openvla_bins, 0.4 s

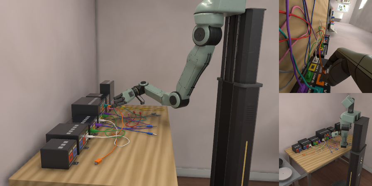R -177 85 1590, -89 43 11, -9 7 -99, 4, tips 19 40 148, 22 73 150, 8 54 76, -13 52 68. Base. Camera 525, 1 -98 -20

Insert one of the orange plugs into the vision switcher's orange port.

116 131 130 127 130 128 0 128 122 130 127 133 130 128 128 127 128 128 128 128 128 128
